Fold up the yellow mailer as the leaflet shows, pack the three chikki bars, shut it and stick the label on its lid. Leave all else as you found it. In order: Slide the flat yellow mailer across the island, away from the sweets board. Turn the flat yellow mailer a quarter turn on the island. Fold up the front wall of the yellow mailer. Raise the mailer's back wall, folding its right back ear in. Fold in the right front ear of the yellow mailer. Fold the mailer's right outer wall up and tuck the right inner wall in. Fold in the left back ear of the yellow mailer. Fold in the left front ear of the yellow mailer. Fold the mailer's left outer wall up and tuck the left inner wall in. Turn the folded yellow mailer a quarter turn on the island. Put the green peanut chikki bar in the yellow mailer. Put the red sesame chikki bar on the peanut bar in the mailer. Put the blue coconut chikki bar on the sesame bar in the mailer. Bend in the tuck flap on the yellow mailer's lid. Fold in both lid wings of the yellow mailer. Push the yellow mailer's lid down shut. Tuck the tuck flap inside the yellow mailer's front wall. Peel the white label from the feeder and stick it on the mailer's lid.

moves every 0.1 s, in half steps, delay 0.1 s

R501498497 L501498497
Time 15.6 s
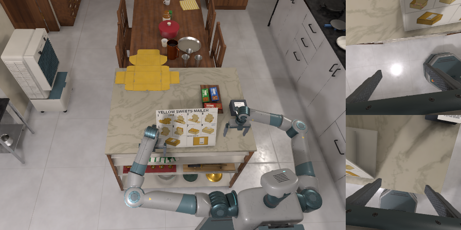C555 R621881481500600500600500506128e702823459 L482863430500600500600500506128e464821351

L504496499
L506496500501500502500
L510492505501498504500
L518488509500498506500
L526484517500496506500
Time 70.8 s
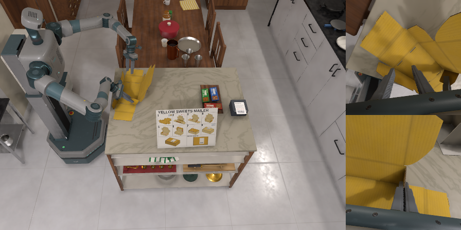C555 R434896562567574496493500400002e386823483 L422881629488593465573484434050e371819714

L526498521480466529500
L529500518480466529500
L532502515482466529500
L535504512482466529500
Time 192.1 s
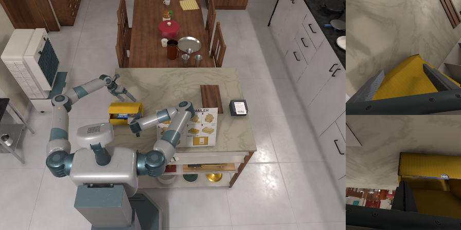C555 R451883524498559580400494502002e531815484 L430881553552585502579452461115e340811486

L501510483e497512497
Le502506499
L500506492
hold
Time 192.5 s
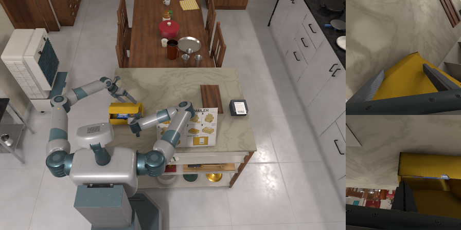C555 R451883524498559581400494502002e531815484 L431883550553585503579452461115e338812486

hold
R499498498498500501518
hold
hold
hold
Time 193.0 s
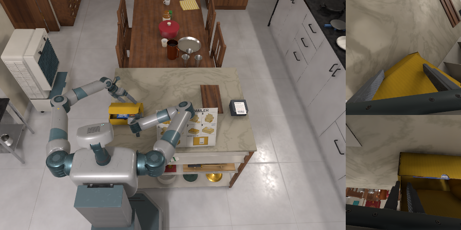C555 R451883524498560580400494502020e531815484 L431883550553585502579452461115e338812486

R503494476496498499500
R506486439486494496500
R507480414475492493500e512470498
R500478408466492492500e508454504
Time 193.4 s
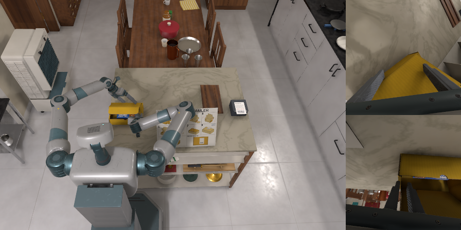C555 R451883523498561579400494502020e532814483 L431883550553585502578451461115e338812486

R490482415458492494525
R479486425456494499500
R471488436455494504500
R466488444454496506500
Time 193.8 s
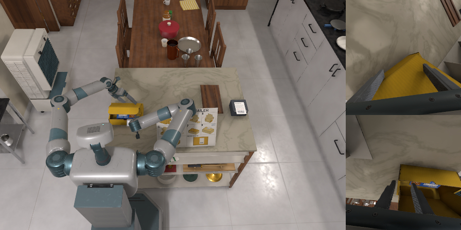C555 R450880507496577564400497498045e532808484 L431884550553585502579452461115e338812486

R464488453452496507500e501464502
R462490459452496507500e499468503
R460492466454496506500e495476504 L499502498e509504501
R461492475454496506500e492484502 L502506499500504500500e513508500
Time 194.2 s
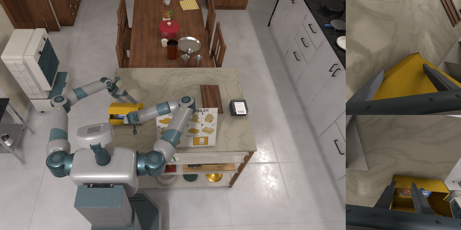C555 R445878499492591541400493497045e532802484 L431884550553585502579452461115e338812486

R462494478454496506500 L503510501
R464494484454496508500 L502514499
R463492489454494508500 L501516497501502502500
R462492491454494506500 L501516496
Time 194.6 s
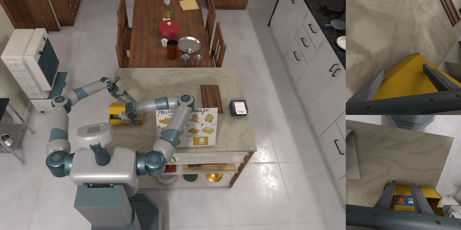C555 R439878496489598516401489497045e530800485 L431885550554584501578451461115e339813486

R464492492454494506500 L500514494
R464492492456494506500 L500514494
R471494501464496505500
R480494515476496503500 L500506494
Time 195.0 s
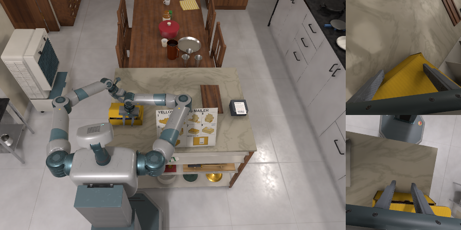C555 R433877495485598489401485497045e526803487 L431887550554584501578451461116e340814486

R491500524 L500500494
R498506526 L500494494
R499512523 L500490494
R500514525 L500490494
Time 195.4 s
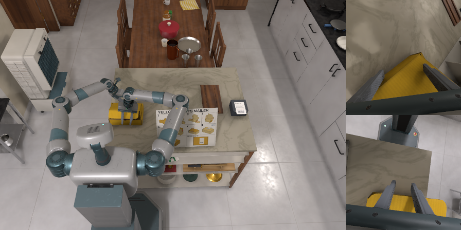C555 R430877498484596478402483497045e522805488 L431887550554584502578451461115e339814486

R499516530 L499492496
R498518534 L499494498
R499520538 L499494496
R498520540 L501496496
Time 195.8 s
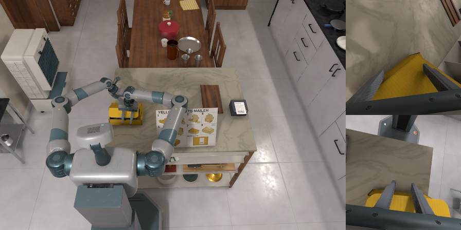C555 R430879502484596478402483498045e521807488 L431885550554584501578451461115e339813486

R499516542
R500512546 L501502496
R502508546 L500504494
R502502546 L500508494
